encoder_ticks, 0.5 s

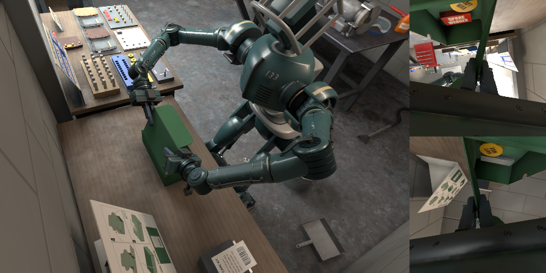R joints 73 49 -78 94 -48 47 -88, 510 -69 929, 9 89 -45, -92 -10 -38, 8. L joints 116 36 -144 91 -156 -44 41, 511 78 929, 5 -90 -43, 93 -12 36, 8. Torso joints 312. Base. Camera 740 542 1647, -40 -50 -77, -86 49 13
2882,2600,1155,3112,1498,2581,1049,8,3364,2454,414,3078,274,1547,2516,8,312,0,0,2048

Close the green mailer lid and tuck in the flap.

2817,2666,1162,3259,1380,2414,933,0,3303,2571,504,3220,248,1725,2257,0,312,0,0,2048
